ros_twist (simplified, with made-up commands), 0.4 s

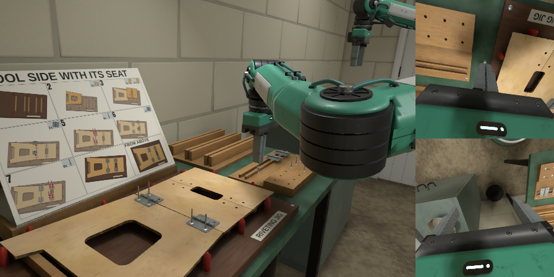R 458 -344 320, 0 0 -100, 0 100 0, 110. L 536 300 83, 0 0 -100, 1 100 0, 1. Base. Camera 218 972 338, 56 -78 -27, -81 -59 4

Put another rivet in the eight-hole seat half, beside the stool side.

right_twist: {linear: {x: 0.000, y: 0.001, z: 0.000}, angular: {x: 0.00, y: 0.00, z: 0.00}}
right_gripper: {position: 0.110}
left_twist: {linear: {x: 0.097, y: 0.212, z: -0.002}, angular: {x: 0.00, y: 0.00, z: 0.00}}
left_gripper: {position: 0.000}
cmd_vel: {linear: {x: 0.000, y: 0.000}, angular: {z: 0.000}}
